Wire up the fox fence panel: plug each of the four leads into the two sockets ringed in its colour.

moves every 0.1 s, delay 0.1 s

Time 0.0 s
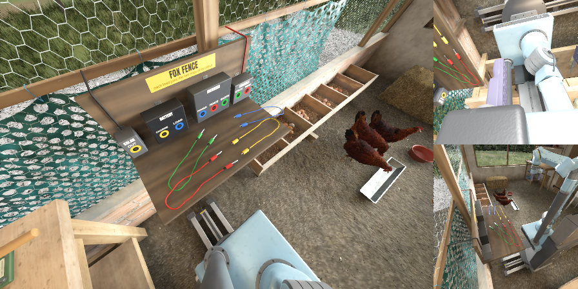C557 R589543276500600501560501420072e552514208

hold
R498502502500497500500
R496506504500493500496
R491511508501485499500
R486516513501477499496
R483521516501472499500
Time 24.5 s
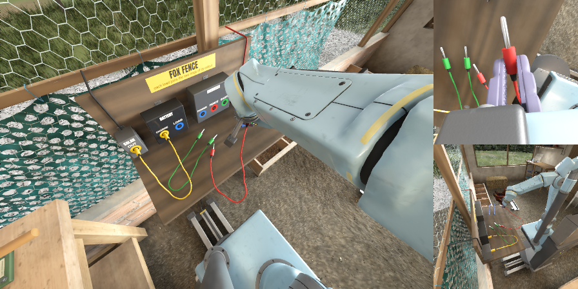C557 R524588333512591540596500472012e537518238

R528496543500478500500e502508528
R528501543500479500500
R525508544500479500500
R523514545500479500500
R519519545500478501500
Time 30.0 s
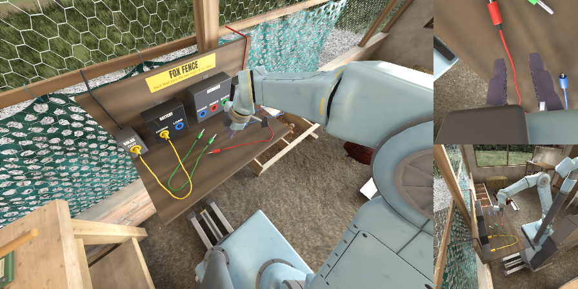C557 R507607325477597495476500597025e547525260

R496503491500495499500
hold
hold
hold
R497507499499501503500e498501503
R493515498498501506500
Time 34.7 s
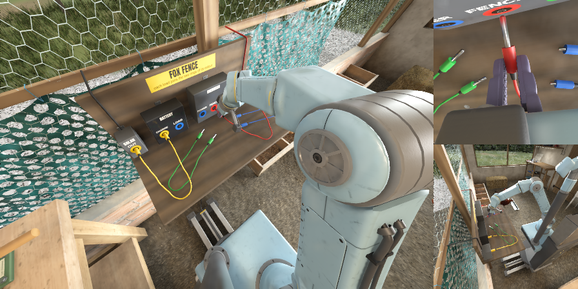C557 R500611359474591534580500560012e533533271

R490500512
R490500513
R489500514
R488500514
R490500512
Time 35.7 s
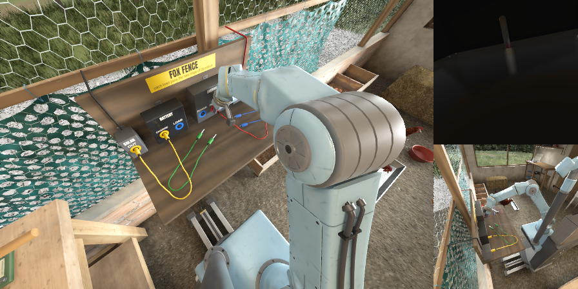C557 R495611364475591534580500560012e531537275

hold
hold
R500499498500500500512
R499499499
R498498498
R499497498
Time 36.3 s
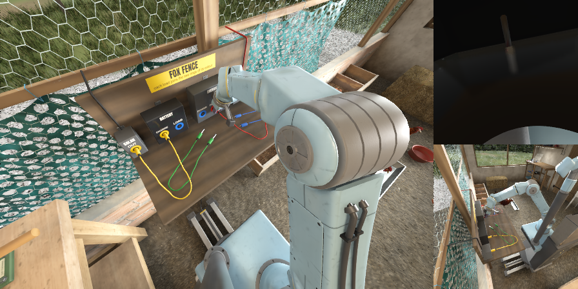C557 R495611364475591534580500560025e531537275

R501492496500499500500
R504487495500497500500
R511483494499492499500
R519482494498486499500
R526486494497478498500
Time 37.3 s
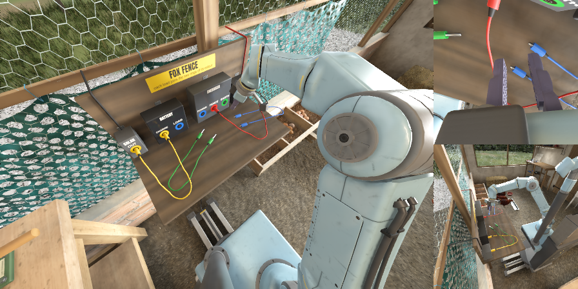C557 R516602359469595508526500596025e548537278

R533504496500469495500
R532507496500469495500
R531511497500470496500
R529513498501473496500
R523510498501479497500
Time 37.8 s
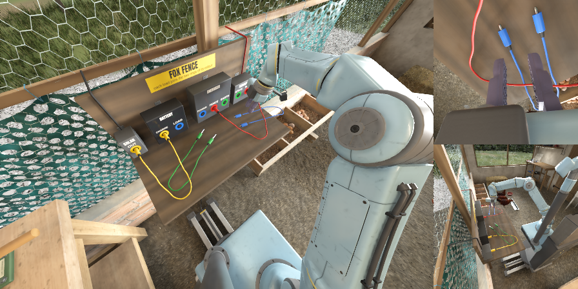C557 R533606357477597493471500596025e557541283

R514507499500487498500
R507504499500494499500
hold
R500500500
hold
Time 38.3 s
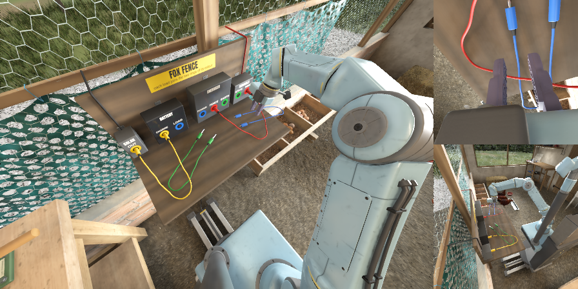C557 R537608357479597491460500592025e559542284

R500501500
R500508500499500503500
R500516501497500508500
R498525501495501512500
R494529499495501513500
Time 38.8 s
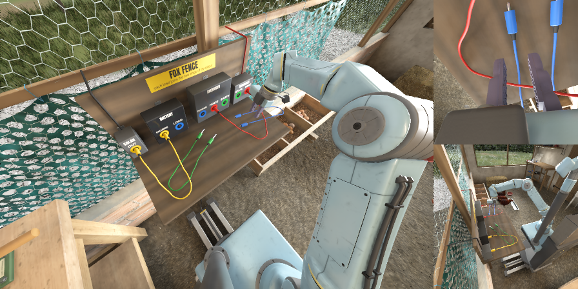C557 R536614357470594487460500592025e562546287

R486528495496501509500
R479522491498500505500
R482513492
R491509496500500500475e493499500
R497505500
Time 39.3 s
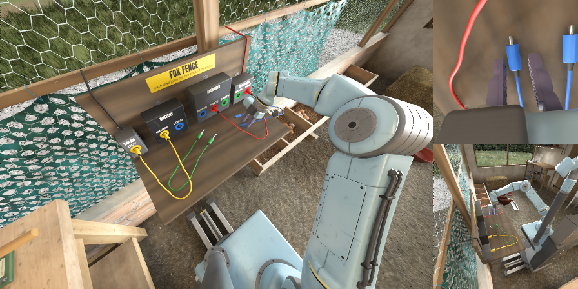C557 R529625354461591483460500592024e563549289

R497501502
hold
hold
hold
R498493500
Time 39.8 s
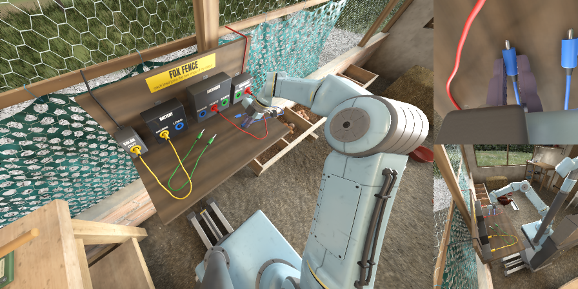C557 R528625355461591483460500592012e562549290

R496483499
R493469498500501500500
R491458497500503500500
R490451496500506500500
R489449494500510500500
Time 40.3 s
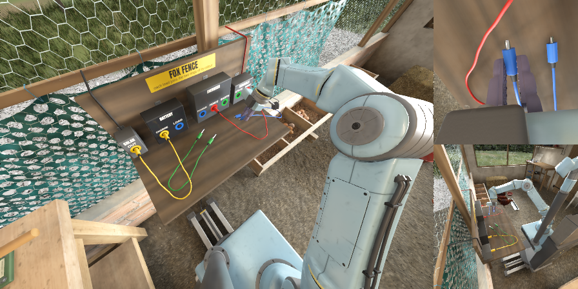C557 R524607354461591485465500594012e560543284

R487450493500513500500
R485450491500515500500
R481453489500517500500
R477455487500518500500
R472460483500518500500
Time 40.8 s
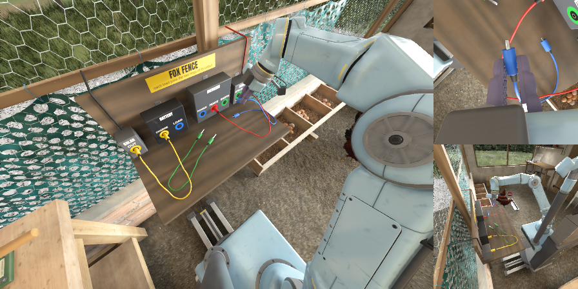C557 R515581348458591498494500600012e553531270

R468467481500519500500
R464476479500520500500
R459485478500521500500
R458499478500521500500
R458511480500521500500
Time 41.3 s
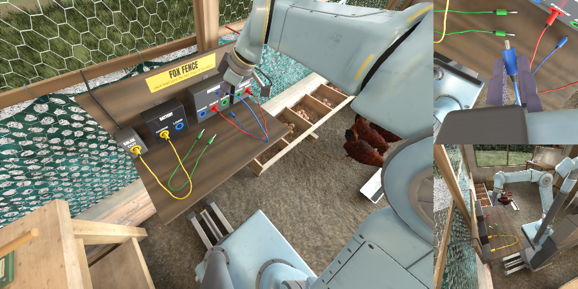C557 R495571336460591514531499595012e544523254

R459523483500521500500
R462531487500520500500
R467537492500518500500
R470541495500517500500
R473545500500517500500
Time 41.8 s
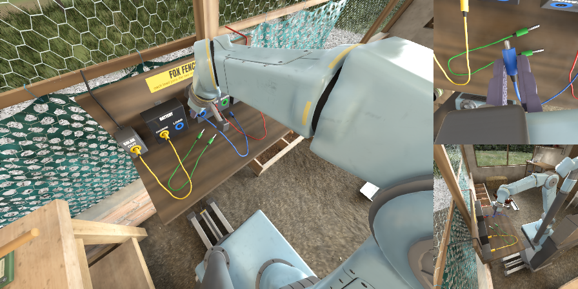C557 R476588330467590527562500578012e535522251

R476546503500516500500e473510512
R479544507500514500500
R481541509500511500500
R487530510500508500500
R492518508
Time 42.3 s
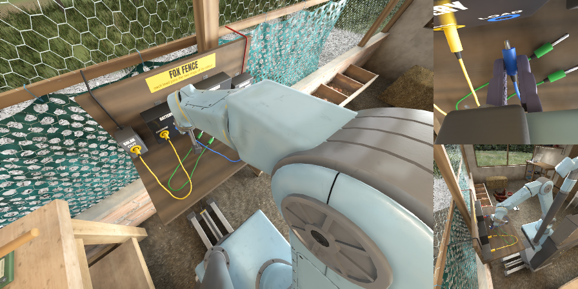C557 R465610334474591533579500562012e522529259

R496507504500502500500
R499502501
hold
hold
R498499502
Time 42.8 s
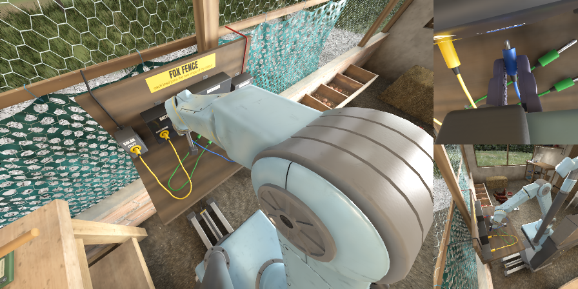C557 R464612335474591534580500560012e520530260

R497499503
R496500504
R496500505
R495500507
R493500509
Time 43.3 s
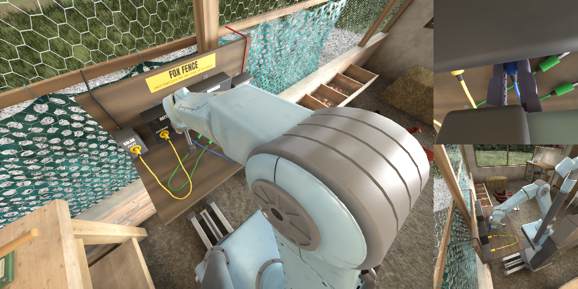C557 R462612338475591534580500560012e518532262

R492500510
R491500511
R493500509
R494500508
R497500504
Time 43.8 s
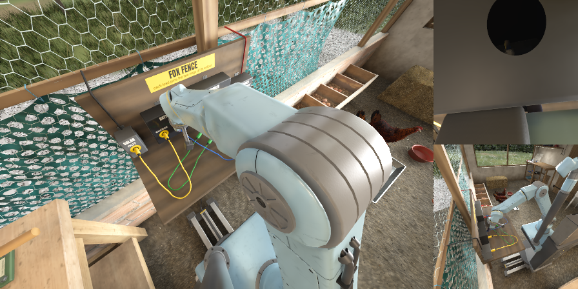C557 R460612340476591533580500560012e516533265

R500500500
R501500499
hold
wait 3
R499499499500500500512
hold
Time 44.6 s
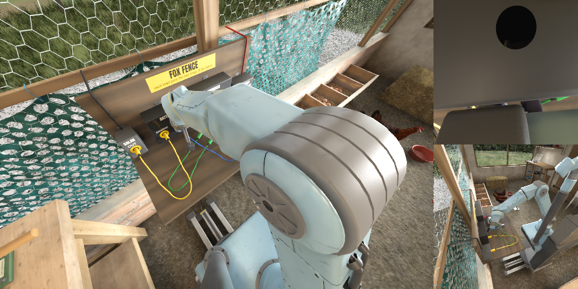C557 R461612339474591534580500560012e518532263

R498499499
R499498499
R501492497
R506486497
R517482502499502499500
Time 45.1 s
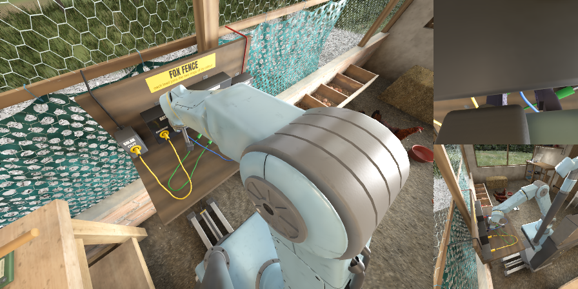C557 R461609338474591534580500560025e519531261

R529481508497504498500
R540484516496505497500
R547491522496506497500
R551497526495507497500
R551499526495507497500
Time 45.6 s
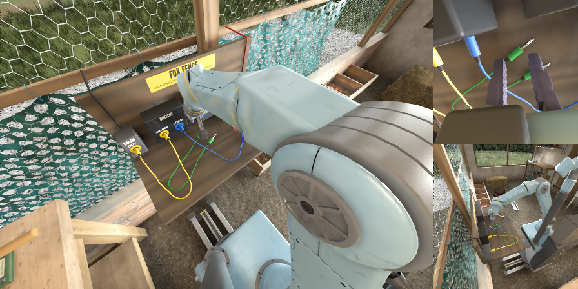C557 R480602345481593530585500553025e527530264

R549502525495507497500
R549505525495507497500
R547511523495507498500e509511519
R544514521495506498500
R532512516497504498500
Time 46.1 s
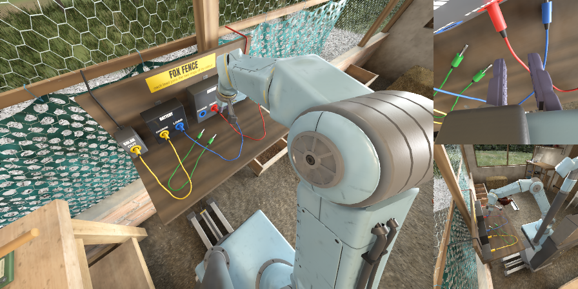C557 R506605359489597523591500542025e533535273

R520508510498503499500
R509504504
hold
hold
R500500500
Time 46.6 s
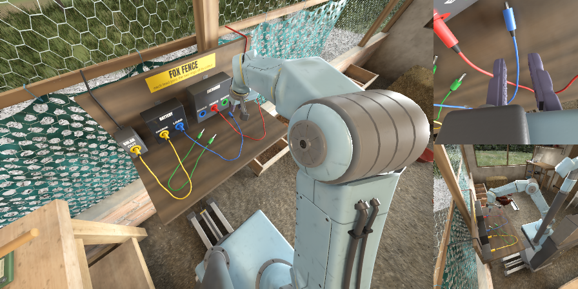C557 R514608362491597521592500538025e535536276

R500501500501500500500
R501507500504499501500
R501515500507497503500
R501524502510496505500
R499530505513496505500
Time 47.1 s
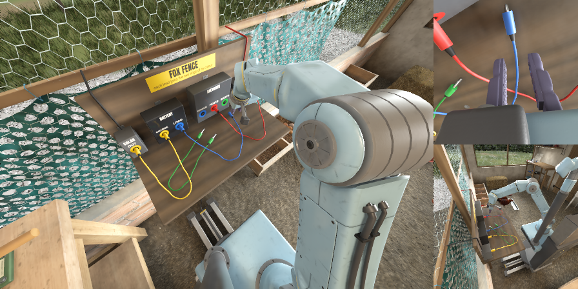C557 R514612363488595528591500541025e536536275

R495527513510497504500
R491522520505498502500
R491516518502499501500
R495510509500500501476
R500503503500500500500
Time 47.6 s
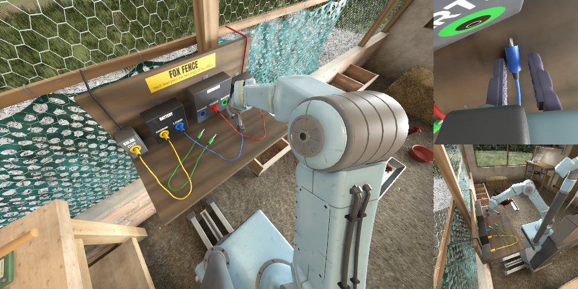C557 R511625370481591538589500545025e538541282

R502502502
R502501501
hold
hold
hold
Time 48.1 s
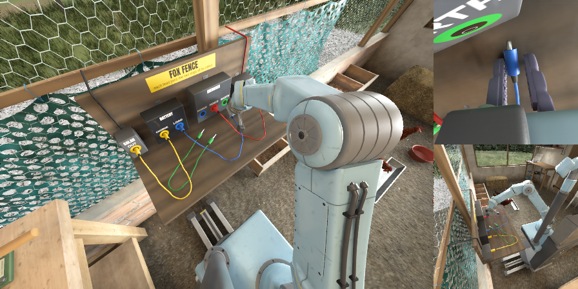C557 R511625371481591538589500545013e539541282

hold
hold
hold
hold
R499493499
R497484498
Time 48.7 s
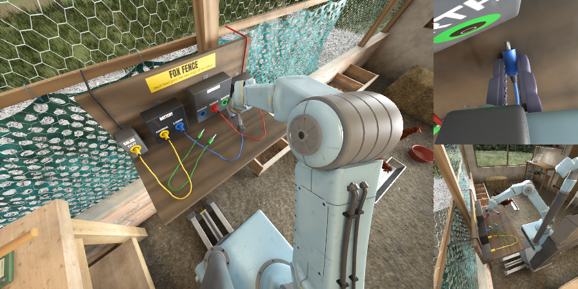C557 R512625370482591538589499545012e538541282

R493469493
R491461488500499500500
R487460480500496500500
R480467474500494500500
R470480470500493500500
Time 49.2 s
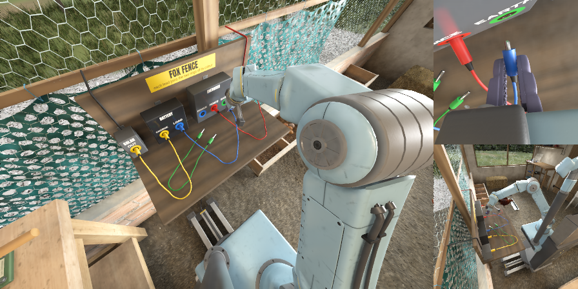C557 R508609365481591538588499547012e538534274

R463494470500492500500
R462509476499492500500
R466518484499493500500
R475520494500495500500
R485514501
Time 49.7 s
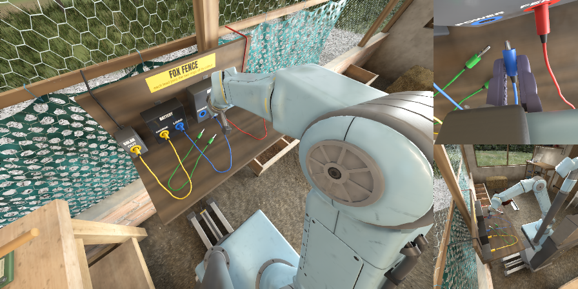C557 R488609351476591534580499559012e532531268

R494508502500499501500
hold
R501500500500500500500
hold
R500499501
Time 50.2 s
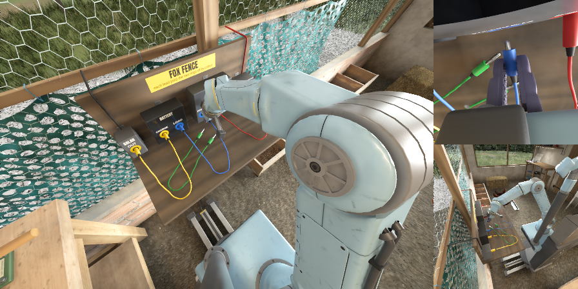C557 R486612352475591534580500561012e531532269

R499499502
R498499503
R497499505
R496499506
R494500507
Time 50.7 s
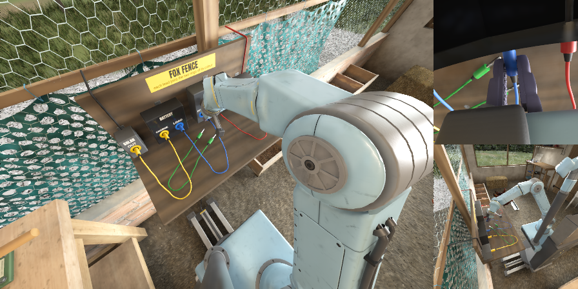C557 R485611354475591534580500560012e530533270

R493500508
R492500510
R491500512
R492500511
R495500508
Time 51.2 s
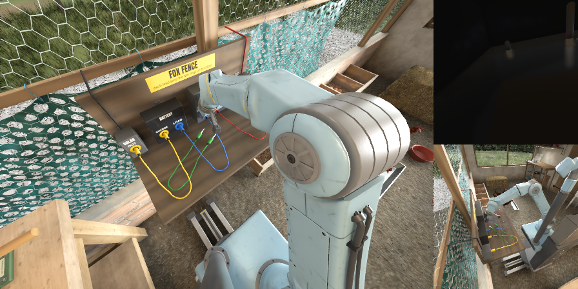C557 R482612357476591532580500560012e528536274

R498500503
R501500499
R502499498
R501499498
hold
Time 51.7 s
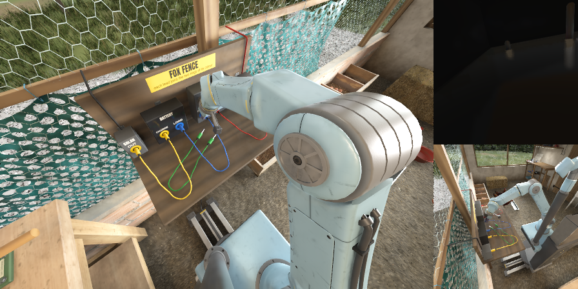C557 R483612356475591534580499561012e529535272

hold
R500499499500500500512
R499499500
R498498499
R499498498
R501493496
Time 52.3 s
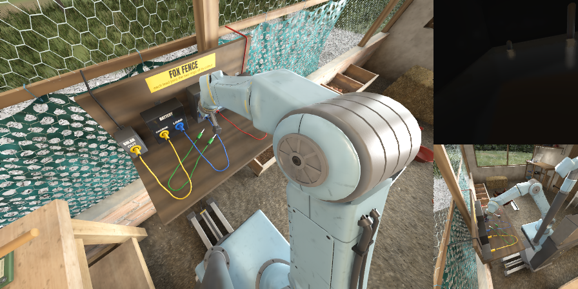C557 R482611356475591534580499561025e529535272

R502488495500502500500
R503484491499507499500
R504484487498512499500
R503489483497519498500
R501496481496524498500
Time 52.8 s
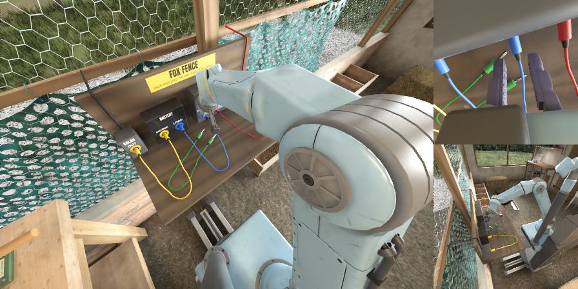C557 R484604350482592535589500545025e526530264

R498499480496526498500
R500500480495527498500e478497483
R500500480495528499500
R499501480495528499500
R500502480495528500500
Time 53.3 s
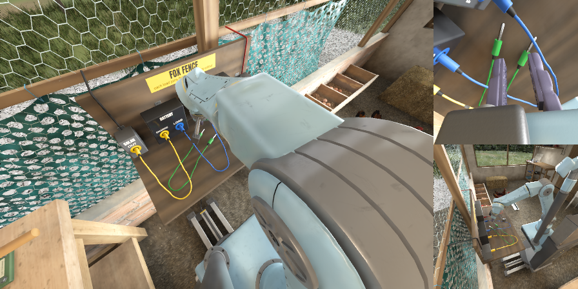C557 R484604339501595531600500496025e517529255

R499504479495527500500
R499506479496526501500
R499508481496525501500
R499507486497519501500
R499505491498511501500
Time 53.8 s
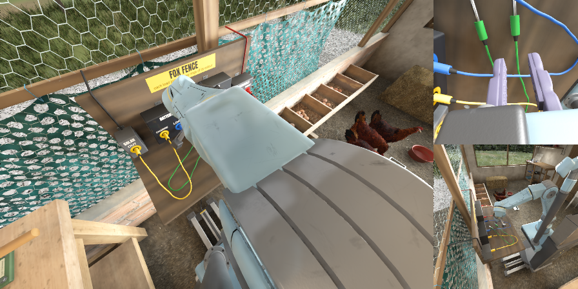C557 R484607329512597521587500452025e512529251

R500503496499505501500
R500501499
hold
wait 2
Re505500503
Re509499506
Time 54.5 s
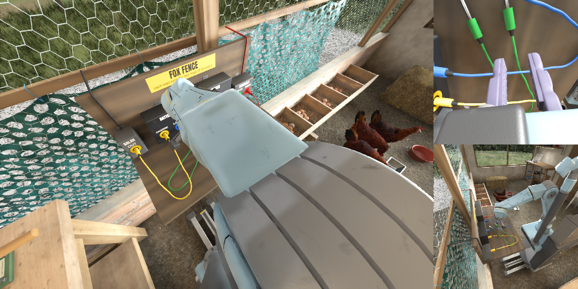C557 R484608328512597519585500448025e512529251

Re510499507
R500500500e510499506
Re509499506
R500504500502500499500
R500511499505500497500
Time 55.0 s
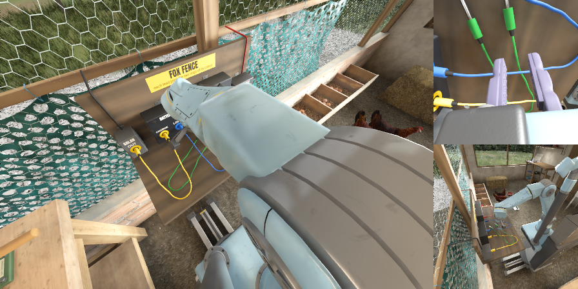C557 R484608328512597519585500448025e516528254

R499520499508500495500
R501528501511500493500
R505530507511499493500
R510525516507500496500
R512518519
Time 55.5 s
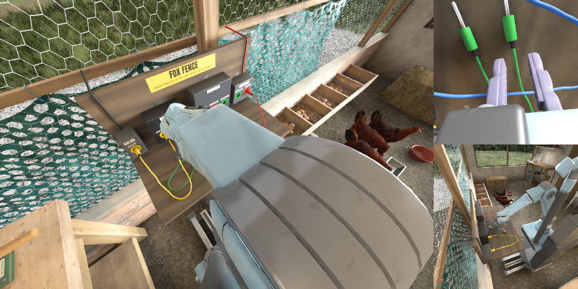C557 R485621330521591535586500448025e509532255

R508512513501500499500
R504506504500499499475
R503502500
hold
R501500499
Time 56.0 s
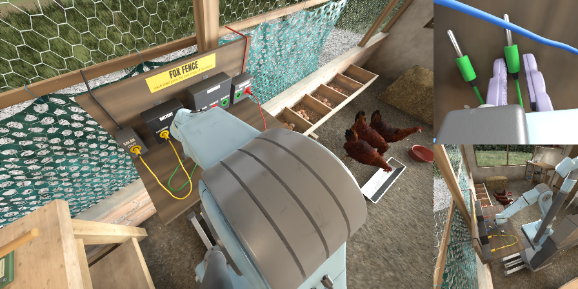C557 R488625334522591536586499448013e508533257

hold
hold
hold
R497496495
R494490491
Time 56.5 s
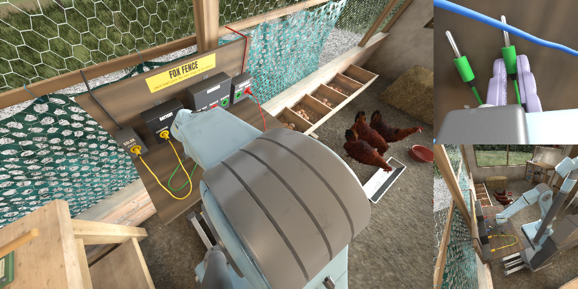C557 R489625334522591536586499448012e508533257

R492477487
R492465488500499500500
R496455492500495500500
R502450498500491500500
R510449504500486500500
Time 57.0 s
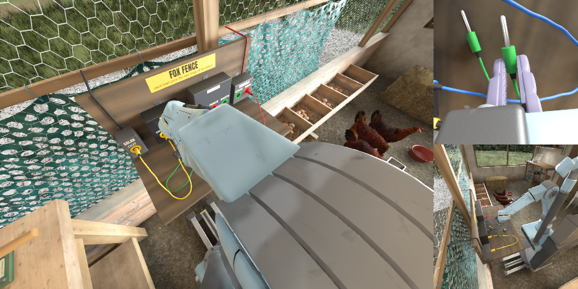C557 R486608328521591537588499453012e516526248

R515451508500482500500
R522456512499480500500
R527461515499479501500
R533469519500477501500
R537480522500476500500
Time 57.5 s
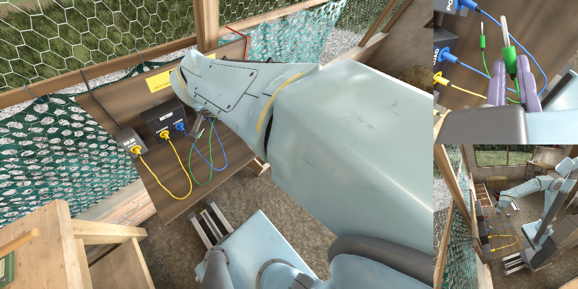C557 R497584334506591541599500486012e531520243

R537495527500475500500
R535510530500474500500
R528524531500476500500
R521533530501478500500
R512540529501480500500
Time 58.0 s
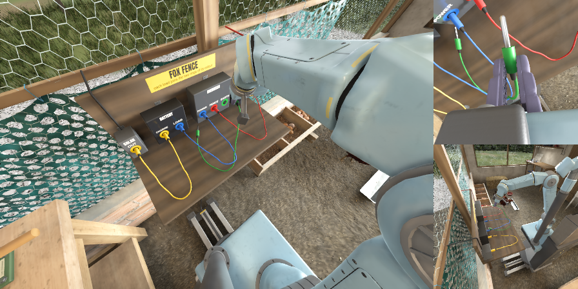C557 R514587349487591540595500531012e540523255

R506543528500481500500
R497543527500483500500
R493539525500487501500
R492528518500492500500
R493518511500495500500e496512515
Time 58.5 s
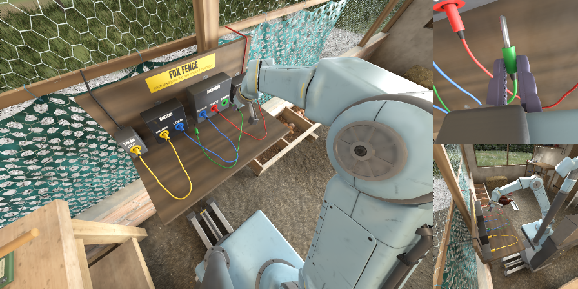C557 R514608364475591534581500558012e544534274

R495508505
hold
hold
hold
R499500501
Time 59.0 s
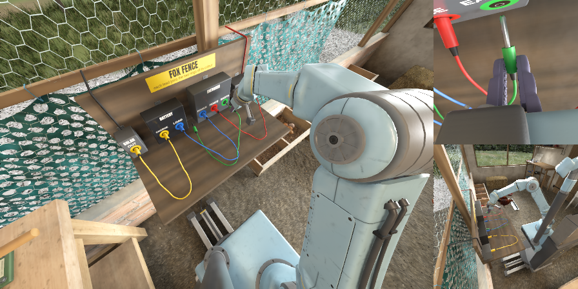C557 R513611366475591533580500561012e543535276

R498500502
R496500503
R495500505
R494500508
R492501511
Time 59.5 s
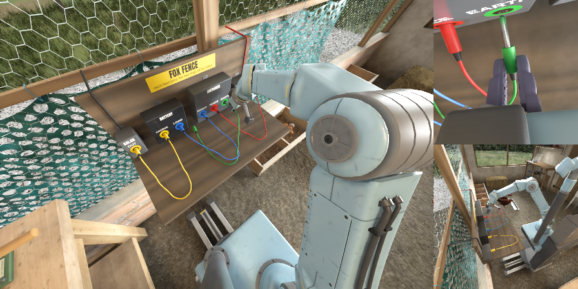C557 R511611368475591533580500561012e542537278

R489501513
R489500513
R489500513
R488501513
R491501510
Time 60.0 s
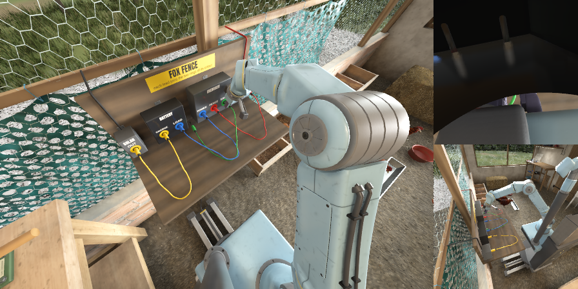C557 R507611374475591533580500560012e538542283

R493501507
R497501503
R500501498
R501500498
R500500498
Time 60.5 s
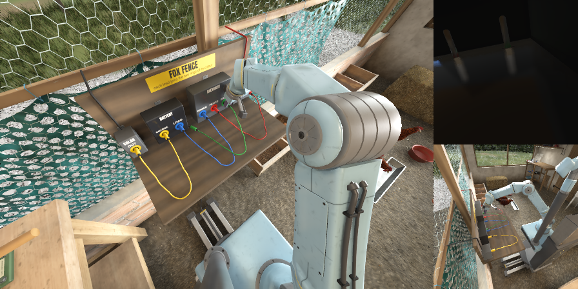C557 R507611374475591534580500560012e539541282

hold
hold
R499500499500499500513
R498500499
R498499498500500500500
R499498498
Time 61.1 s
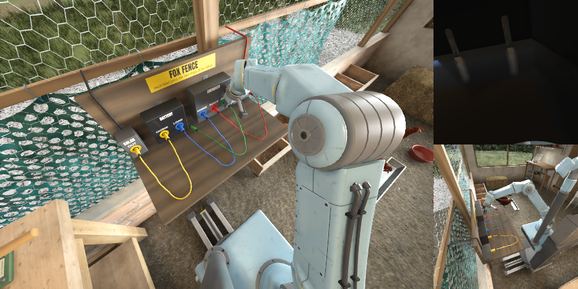C557 R506611373475591533579500561025e539541282

R500493496
R501488494
R498484485498500499500
R492485476496500497497
R484493466494501495500
